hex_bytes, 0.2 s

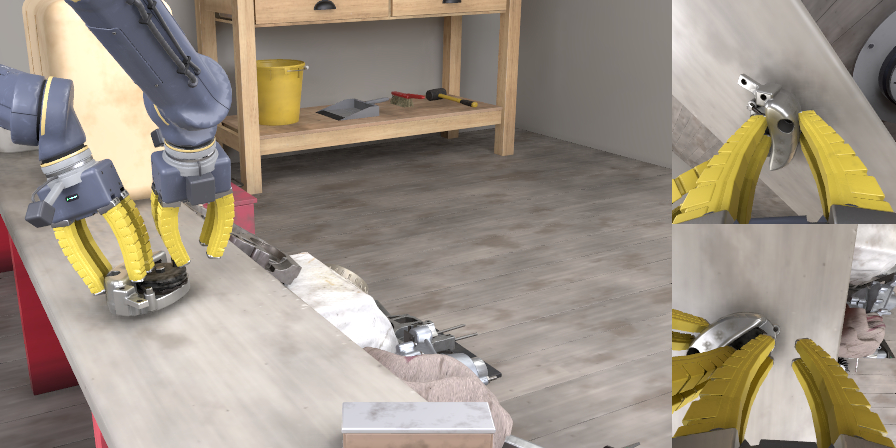R -200 386 1066, -8 95 30, 90 -6 44, 24. L -287 406 1017, 34 94 -2, -93 33 14, 36. Camera 441, -1 31 95, 100 2 0

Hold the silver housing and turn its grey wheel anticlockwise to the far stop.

7F5844704800800800CA080080080080080080077A
